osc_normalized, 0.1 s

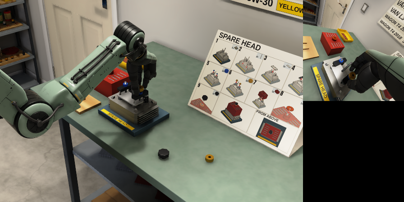R 710 -55 142, 0 -1 -100, 95 32 0, 29, tips 19 32 148, 31 80 150, 8 80 150, -13 48 80. Base. Camera -168 -759 785, 68 51 -53, 59 -80 0

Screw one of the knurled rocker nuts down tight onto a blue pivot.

[0.000, -0.002, -0.002, -0.001, 0.001, 0.170, 0.64, 0.000, 0.000, 0.000, 0.000, 0.000, 0.000, 0.000, 0.000, 0.000, 0.000, 0.000, 0.000, 0.000, 0.000, 0.000]
